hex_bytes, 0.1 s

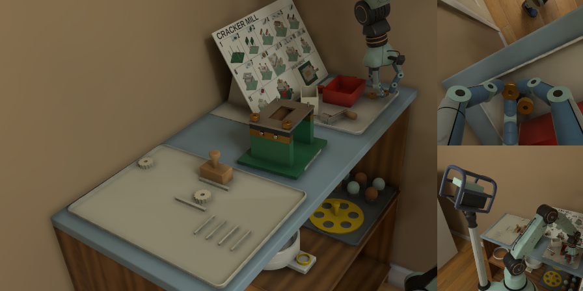R 443 677 1370, 20 98 -7, -97 21 9, 19, tips 0 -18 146, 16 9 146, -14 8 146. Base. Camera 713, -5 52 86, 100 9 0

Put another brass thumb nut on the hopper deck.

8067E7790800800800F8E800800800800800800800800800800800800
